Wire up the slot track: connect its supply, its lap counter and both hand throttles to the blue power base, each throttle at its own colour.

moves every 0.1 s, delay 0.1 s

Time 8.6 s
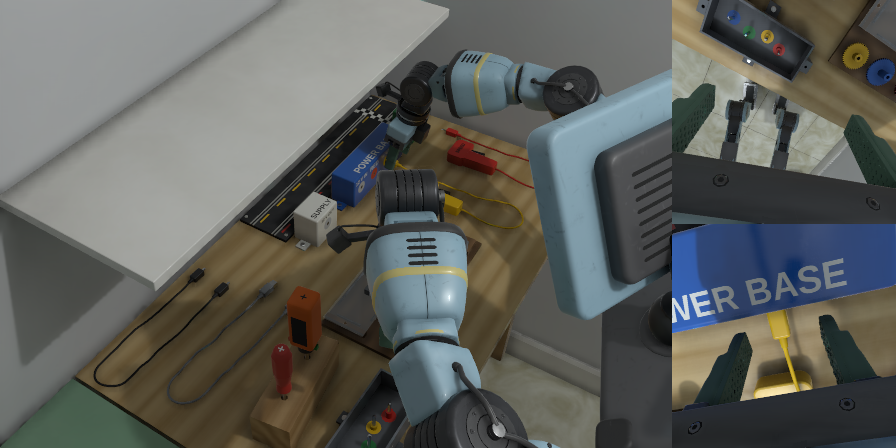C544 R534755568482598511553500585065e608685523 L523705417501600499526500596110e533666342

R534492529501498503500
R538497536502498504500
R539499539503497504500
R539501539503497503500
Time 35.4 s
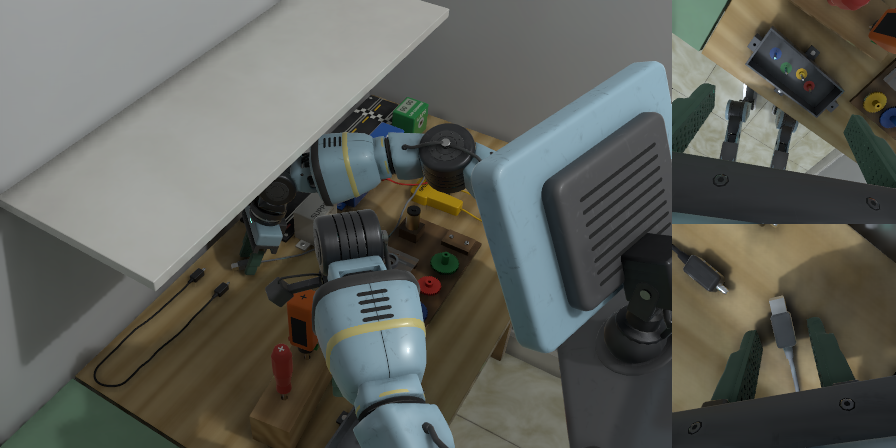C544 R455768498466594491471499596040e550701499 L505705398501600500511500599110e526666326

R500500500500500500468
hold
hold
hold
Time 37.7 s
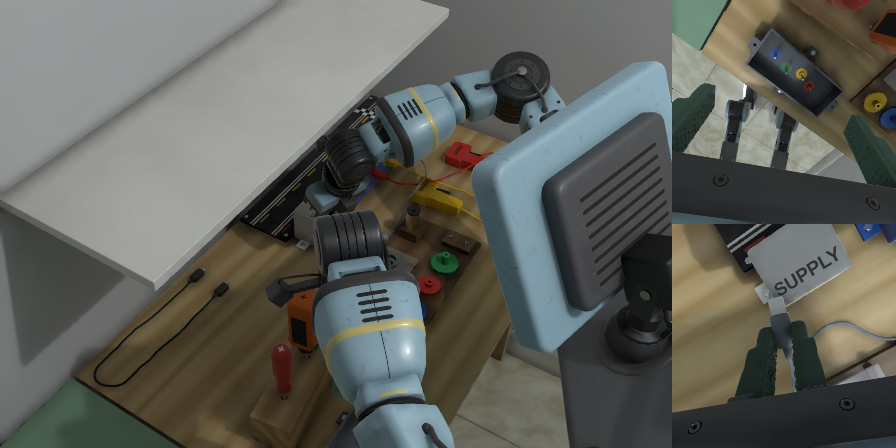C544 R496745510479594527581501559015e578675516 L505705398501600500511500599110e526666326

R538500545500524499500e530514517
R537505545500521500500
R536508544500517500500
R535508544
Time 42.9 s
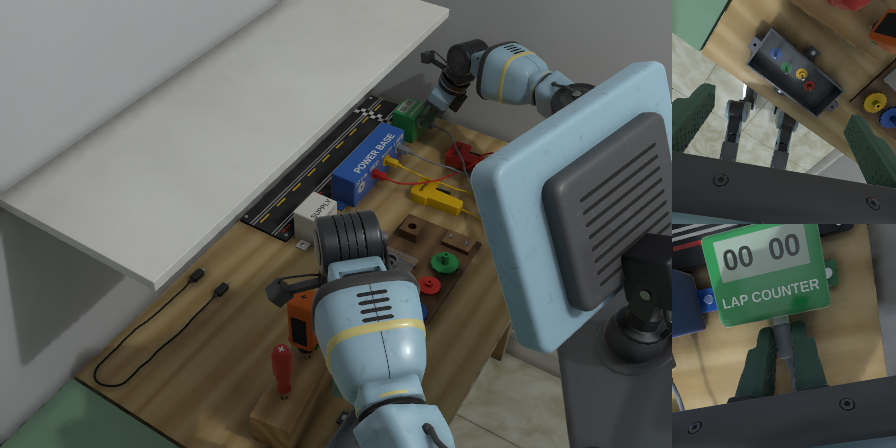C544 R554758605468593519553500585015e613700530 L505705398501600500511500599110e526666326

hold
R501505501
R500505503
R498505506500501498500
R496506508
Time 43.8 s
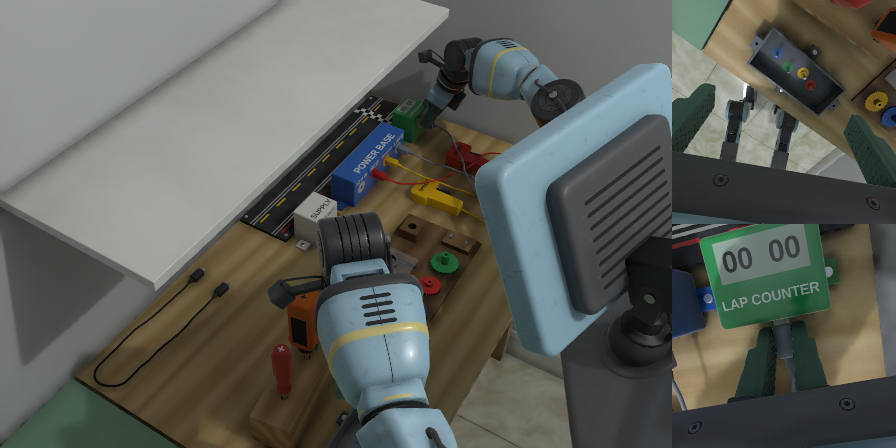C544 R553758604471594516552501585015e604698529 L505705397501600500511500599110e526666326

R499507509
R502508505
R507508502503502501500e528511504
R507508499e524517502
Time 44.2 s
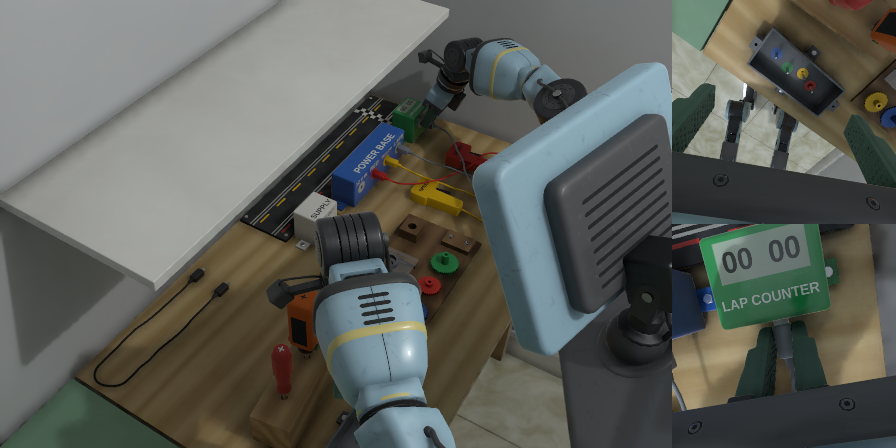C544 R553758605470594517553501585015e607698529 L505705397501600500511500599110e526666326

R506508499
hold
R506508499
hold
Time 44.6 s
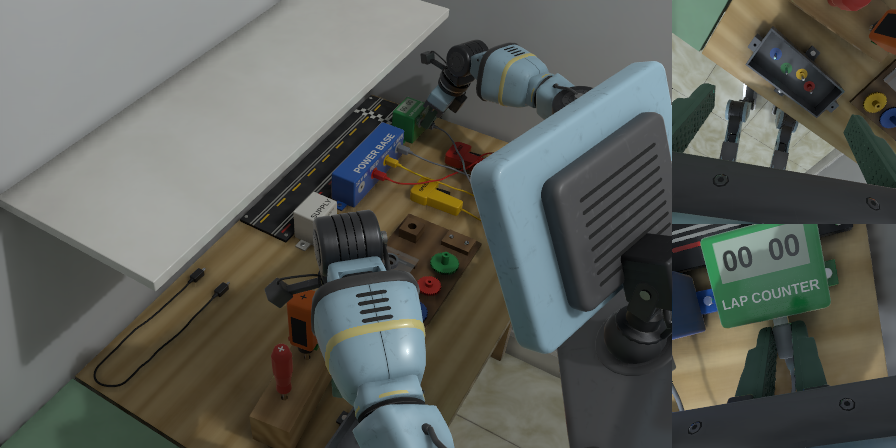C544 R553758605468593520554500584015e614702530 L504705398501600500511500599110e526666326

hold
R506508500
R505508501
R504507502
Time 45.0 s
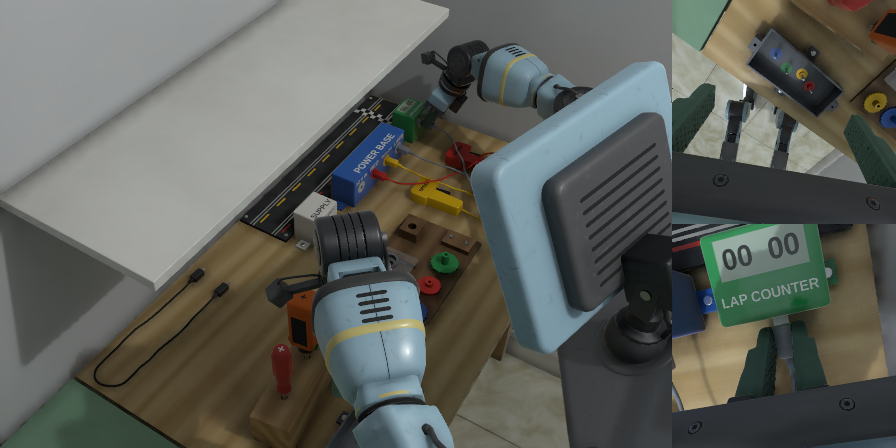C544 R554758605468593520553500584015e614702530 L505705398501600500511500599110e526666326

R503507502
hold
R503508502500501498510
R503508502500501498506
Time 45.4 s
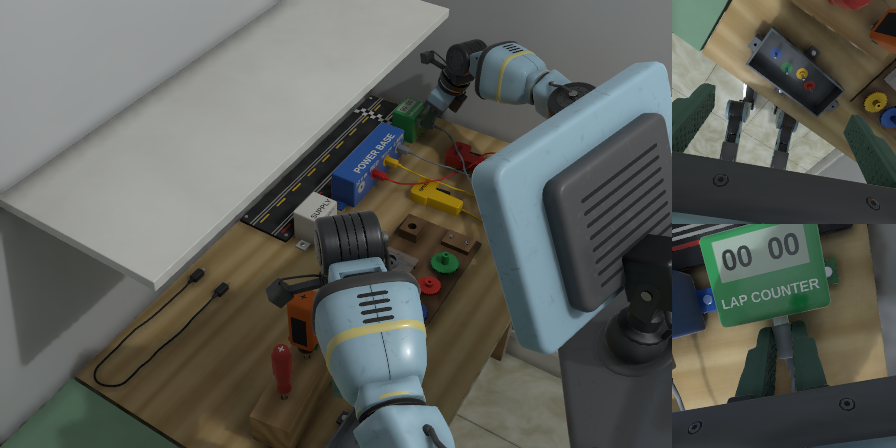C544 R554758605469593519553500585015e611700530 L505705397501600500511500599110e526666326

hold
R501500501
hold
R502501500
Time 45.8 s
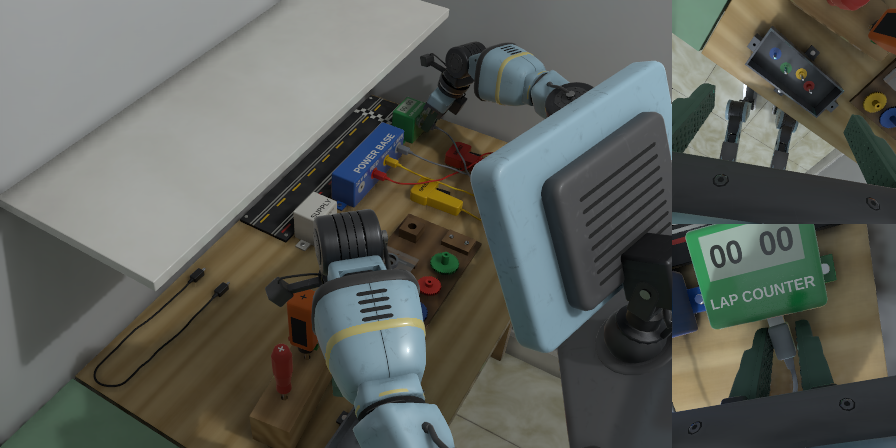C544 R554760605471594519554500584021e611700530 L505705398501600500511500599110e526666326

R502503499
R503504498500500500500
R503504498
hold
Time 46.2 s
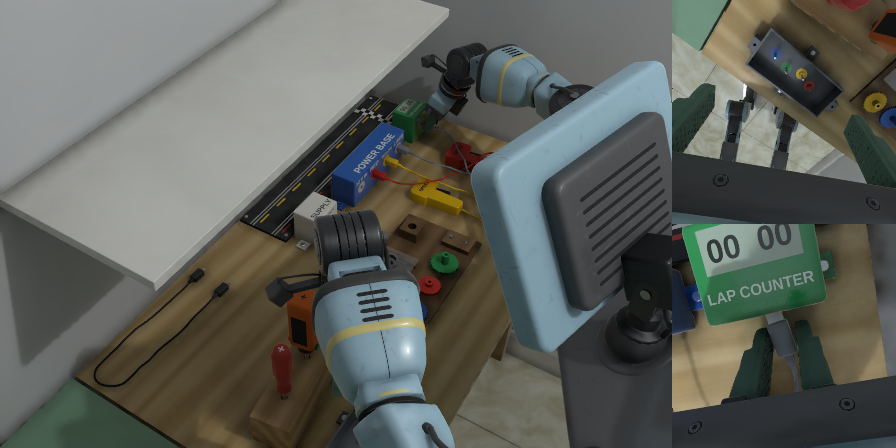C544 R555761605471594519554500584021e613701530 L505705398501600500511500599110e526666326

hold
hold
R500500500500500500487
hold
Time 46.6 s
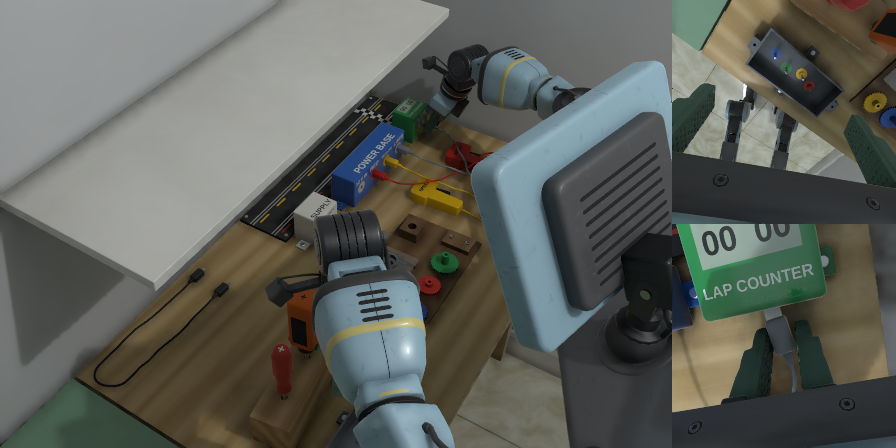C544 R556761604471594519554500584021e614703530 L505705398501600500511500599110e526666326

hold
hold
hold
hold
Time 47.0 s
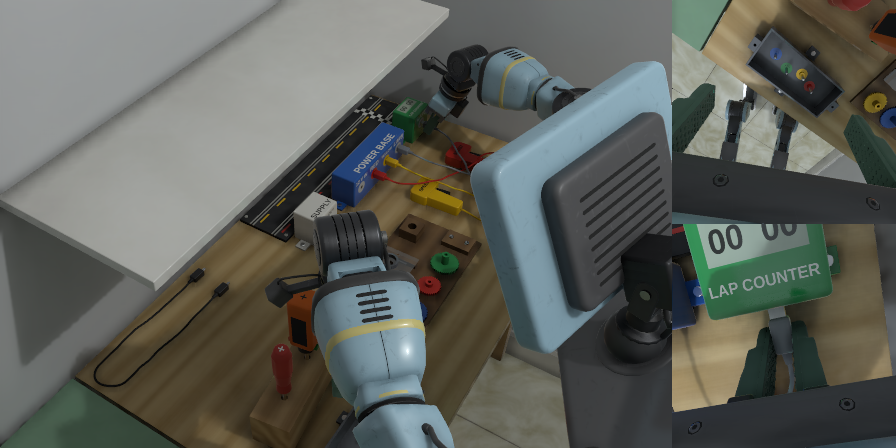C544 R555761604471594518553500585015e614703530 L504705398501600500511500599110e526666326

R504499502499501497500
R503498502498501494500
R503496504498502493500
R499496505498502495500
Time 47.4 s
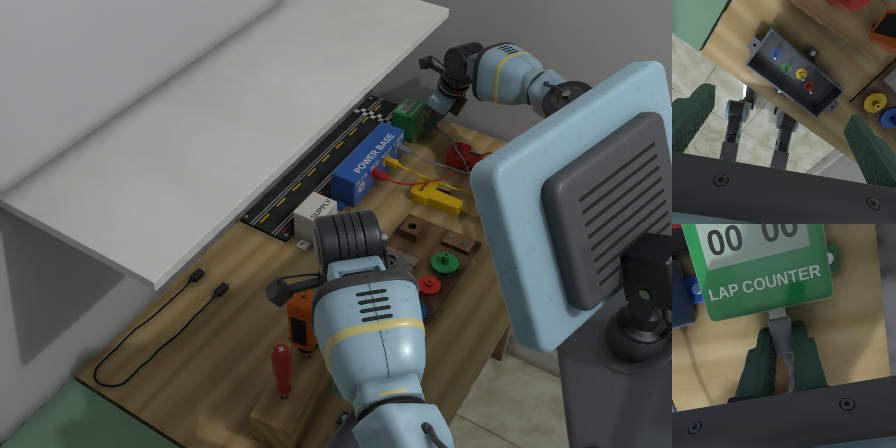C544 R555761603475596516553500585015e610699530 L504705398501600499511500599110e526666326

R496496508500501497500
R492496511
R491496513503502500500
R488496513e464525492
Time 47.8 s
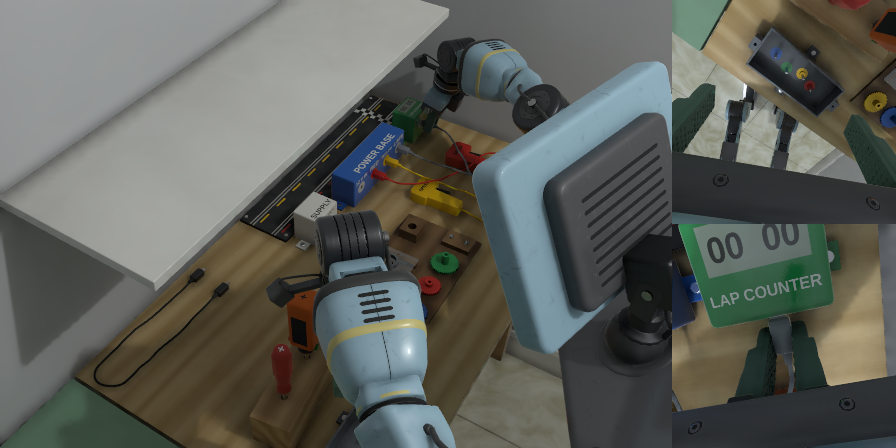C544 R554761603480597511552501585015e597699528 L505705397501600500511500599110e526666326

R487497512505502503500e473526493
R487498512
R490496513e502495501
R493496512506502503500e516478506
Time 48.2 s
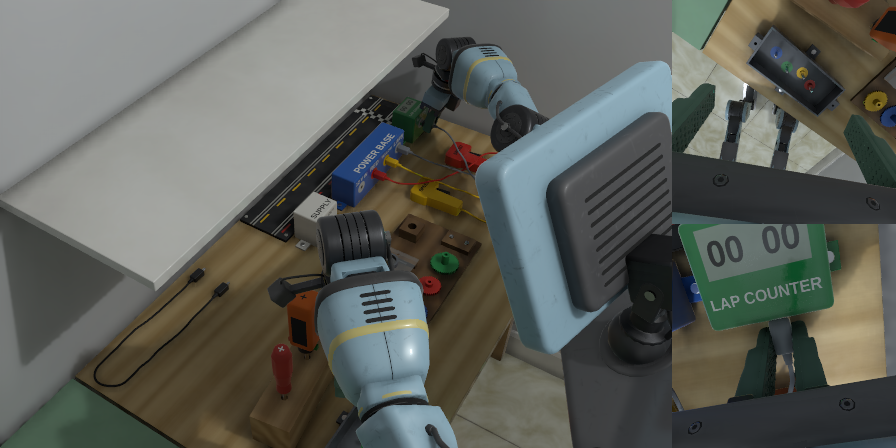C544 R554762603481598510553502585015e588708525 L505705397501600500511500599110e526665326

R495497510505502503500e524473506 Le500500500
R497498507
R500498505
R501498503
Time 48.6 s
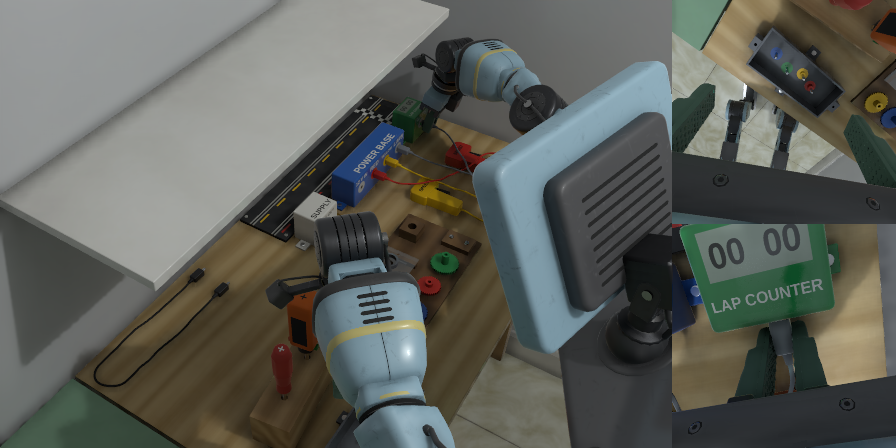C544 R554761604480597512553500585015e596699528 L504705397501600500511500599110e526666326

hold
R500498502
hold
hold
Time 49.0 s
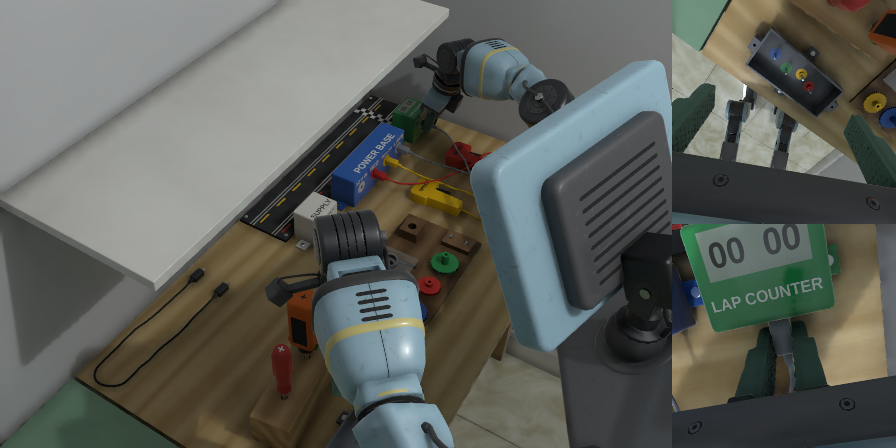C544 R554761604479597513553500585015e600697528 L504705398501600499511500599110e526666326

R501500500500500500500
hold
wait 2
R500500500500500500500
hold
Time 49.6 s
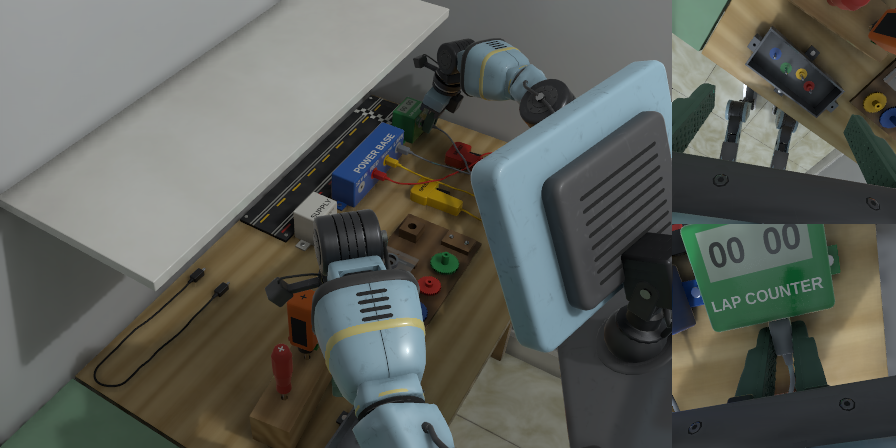C544 R554761604479597514553500585015e600697528 L504705398501600499511500599110e526666326

hold
hold
R500500500500500500511
hold
hold
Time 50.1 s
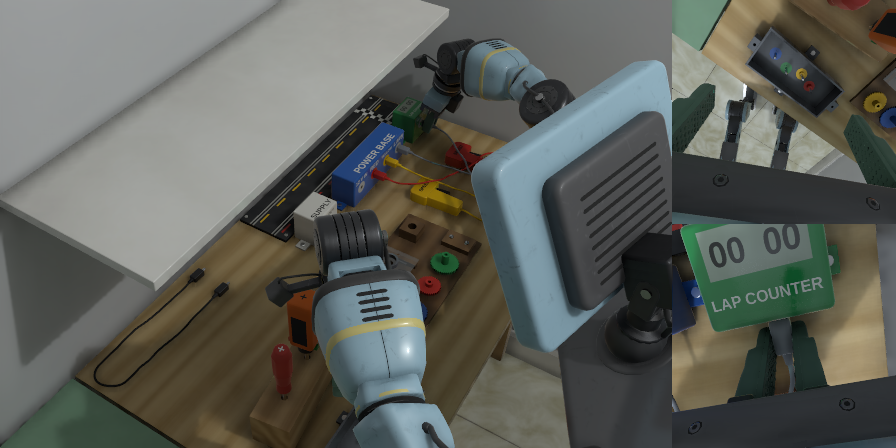C544 R554761604479597514553500585019e600697528 L505705398501600500511500599110e526666326

hold
hold
R504499498
R508499496501501500500
R511499495e531505504
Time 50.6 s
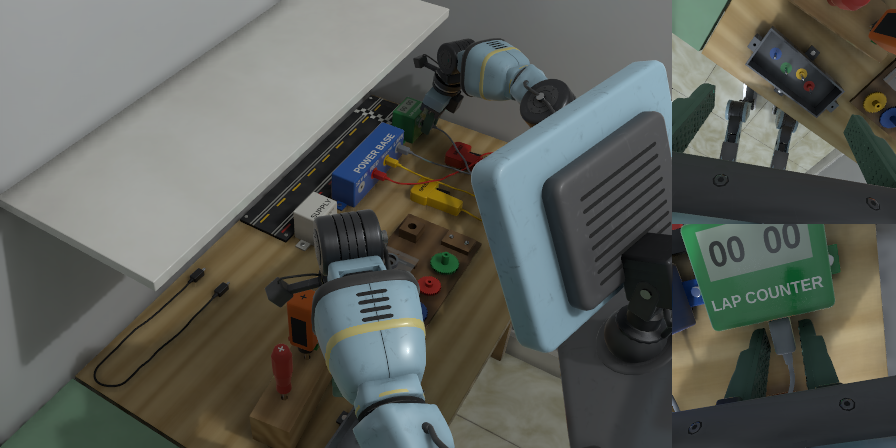C544 R554761604479597514553500585026e602697528 L504705398501600500511500599110e526666326

R509500493500500500500e529513502
R508501493499499500500e526522502
R505500494
R502500498500500500500
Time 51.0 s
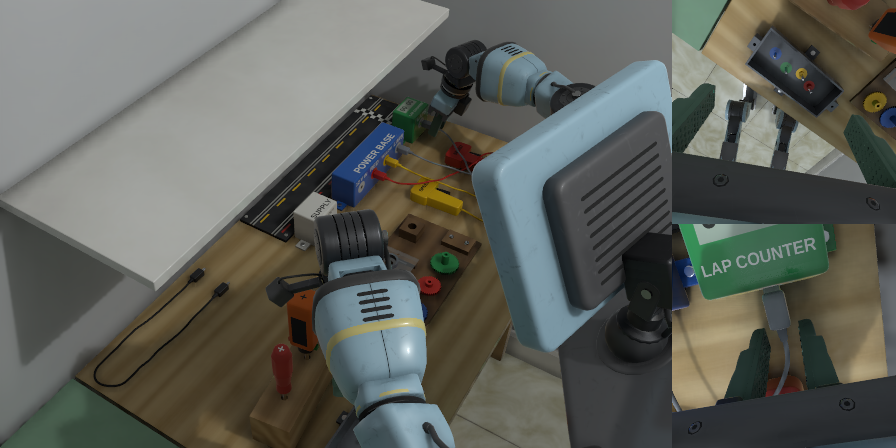C544 R559761601479597514554499584026e614702530 L505705398501600500511500599110e526666326

hold
hold
hold
R501499500
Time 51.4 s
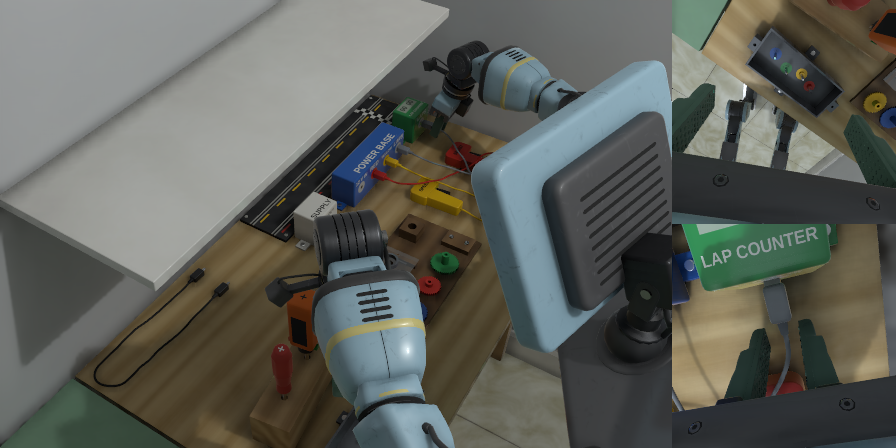C544 R560761601479597514554499584026e616705530 L504705398501600500511500599110e526666326

R501498501500500500474
hold
hold
hold
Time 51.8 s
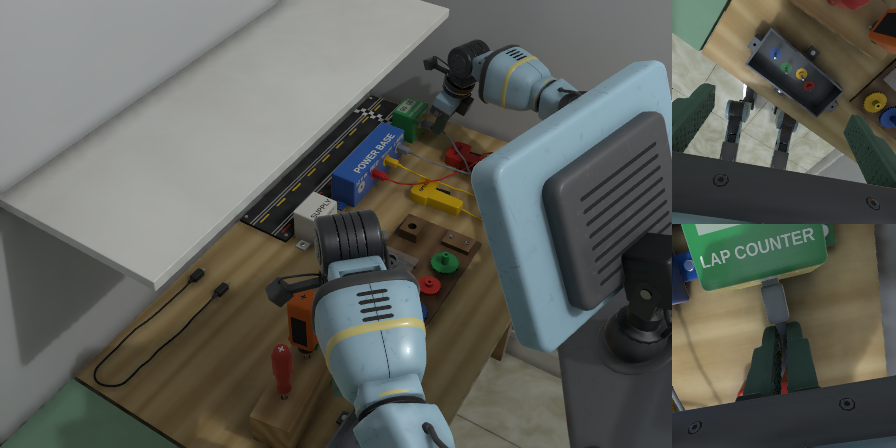C544 R560760601479597514554499584006e616704530 L505705398501600500511500599110e526666326

R500500500
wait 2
R499500501
R497500503
R495500504
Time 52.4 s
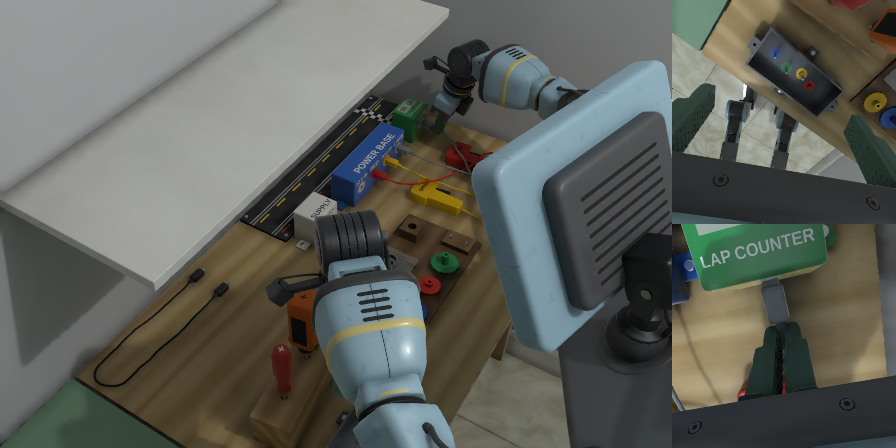C544 R560760601479597514554500584005e615704530 L505705398501600500511500599110e526666326

R493499506
R491499507
R490499508
R489498508
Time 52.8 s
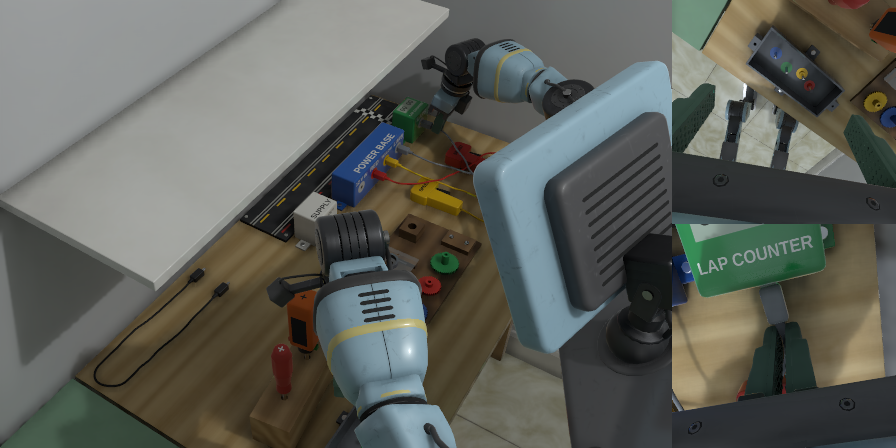C544 R559760601481597512553500585005e609698529 L505705398501600500511500599110e526666326

R488498509
R487498509504501503500
R486498510
hold
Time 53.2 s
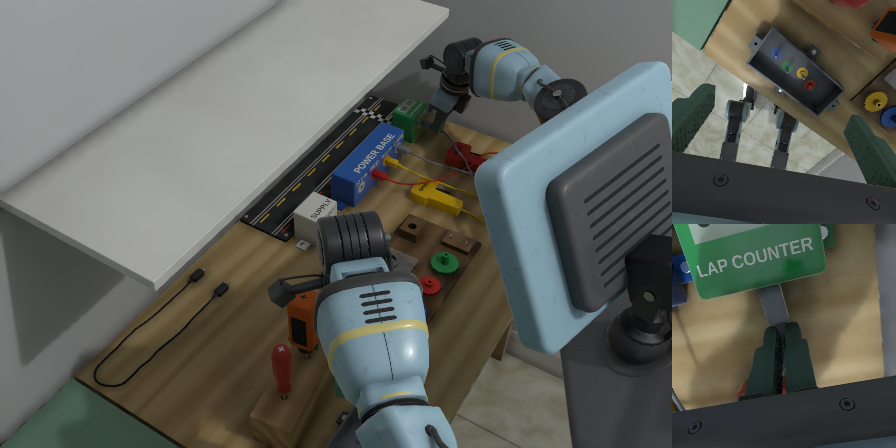C544 R559761601482598511553500585005e606697529 L505705397501600500511500599110e526666326

hold
hold
R487498509
R488499508
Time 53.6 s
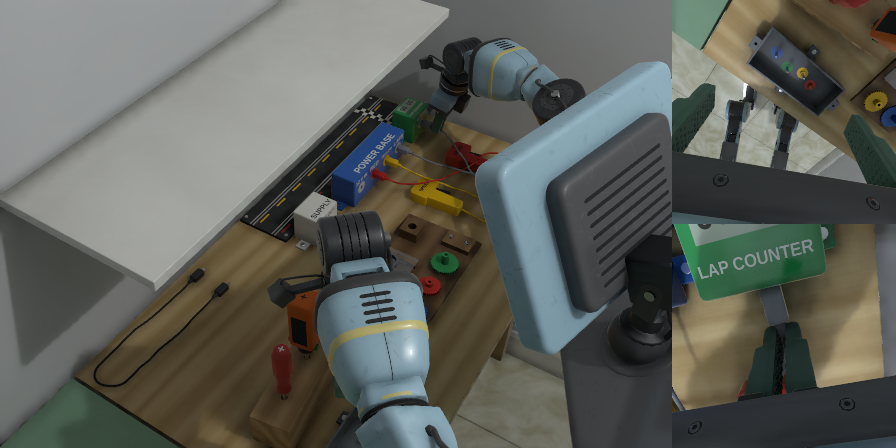C544 R559760601482598511553500585005e605697529 L505705397501600500511500599110e526666326

hold
hold
R493499506
R496499503
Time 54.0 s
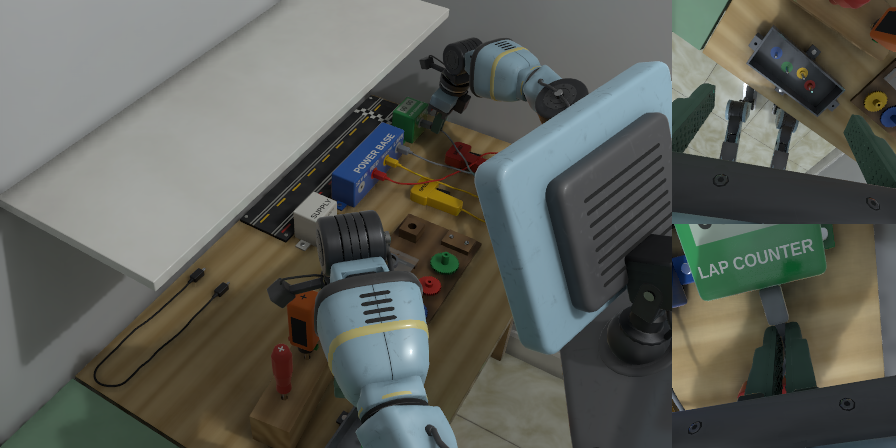C544 R559760602482598512554499584005e606697529 L505705397501600500511500599110e526666326

R500500500502500503500
R500500497
R500501497
hold
